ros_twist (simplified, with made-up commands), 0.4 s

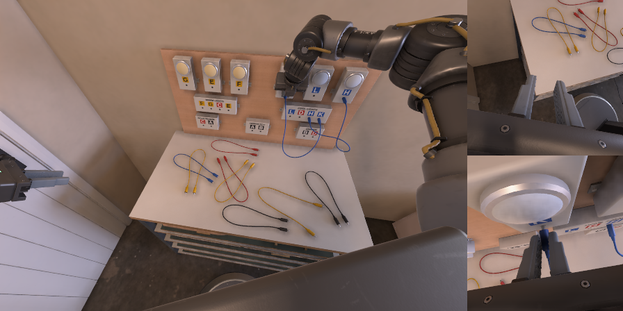R 723 -375 353, 54 -22 -81, -37 -93 0, 11. L 487 391 337, 44 -50 -74, -75 -67 0, 25. Base. Head -13 50. Camera 123 -16 747, 63 -14 -77, -22 -98 0

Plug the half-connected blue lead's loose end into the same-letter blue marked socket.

right_twist: {linear: {x: 0.023, y: -0.009, z: 0.000}, angular: {x: 0.00, y: 0.00, z: 0.00}}
right_gripper: {position: 0.000}
left_twist: {linear: {x: 0.000, y: 0.000, z: 0.000}, angular: {x: 0.00, y: 0.00, z: 0.00}}
left_gripper: {position: 0.025}
cmd_vel: {linear: {x: 0.000, y: 0.000}, angular: {z: 0.000}}
head: {pan: 0.00, tilt: 0.00}
